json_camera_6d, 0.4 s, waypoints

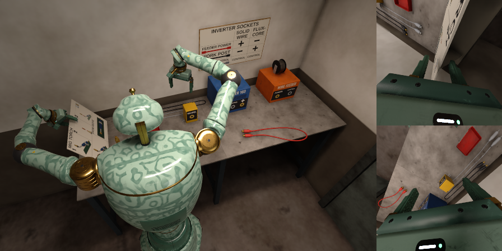R -40 -212 1248, 2 67 74, -92 -28 28, 110. L -697 -22 1324, 37 20 91, -81 54 21, 50. Base. Camera 2020, -3 -67 -74
{"right": {"position": [-0.040, -0.212, 1.248], "rotation": [-0.397, 0.687, -0.608, -0.918, -0.282, 0.279], "gripper": 0.110}, "left": {"position": [-0.697, -0.022, 1.324], "rotation": [0.448, 0.815, -0.368, -0.813, 0.542, 0.211], "gripper": 0.050}, "base": [0.000, 0.000, 0.000]}

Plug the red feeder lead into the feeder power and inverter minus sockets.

{"right": {"position": [-0.040, -0.212, 1.248], "rotation": [-0.396, 0.687, -0.609, -0.918, -0.283, 0.279], "gripper": 0.110}, "left": {"position": [-0.723, -0.036, 1.261], "rotation": [0.448, 0.815, -0.368, -0.813, 0.543, 0.211], "gripper": 0.050}, "base": [0.000, 0.000, 0.000]}
